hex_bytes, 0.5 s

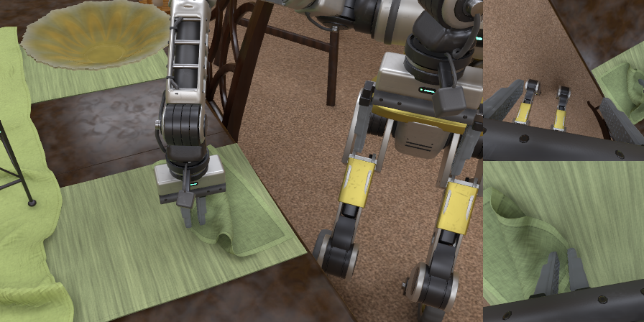R -80 655 597, 2 100 0, -96 2 -26, 14. L 214 399 479, 0 100 0, -93 0 36, 110. Camera 670, 0 66 76, 100 -1 0

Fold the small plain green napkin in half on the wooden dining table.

7FE79C7E97FF7EE806FC8800800800800800800000
